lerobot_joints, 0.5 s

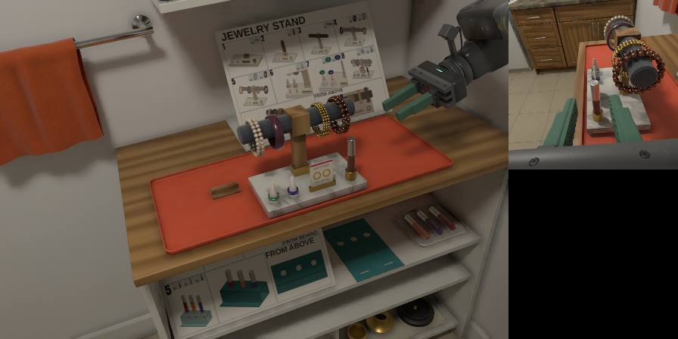R joints -5 34 73 64 105 65, 476 199 162, -44 84 -32, 89 46 0, 35. Torso joints 253. Base. Camera -316 320 569, 81 18 -56, 15 -98 -11
{"j1.pos": -4.5, "j2.pos": 34.2, "j3.pos": 73.3, "j4.pos": 64.3, "j5.pos": 104.7, "j6.pos": 65.3, "grip.pos": 32, "t1.pos": 252.8, "forward.pos": 0.0, "left.pos": 0.0, "turn_left.pos": 0.0}

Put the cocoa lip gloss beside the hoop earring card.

{"done": true}
